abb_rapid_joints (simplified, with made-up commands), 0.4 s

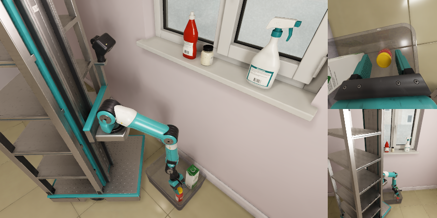R joints 10 107 79 20 -29 42, 617 -247 175, 35 -36 -87, -72 -70 0, 60. Torso joints 382. Camera 540 -821 1452, -2 74 -67, 100 0 -3
MoveAbsJ [9.6,106.7,78.9,19.6,-28.9,42.3], v10, fine, tool0;
g_MoveTo 60.0;
Set_torso [381.9];

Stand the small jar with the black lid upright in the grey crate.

MoveAbsJ [9.1,90.2,100.3,20.9,-33.2,44.8], v300, fine, tool0;
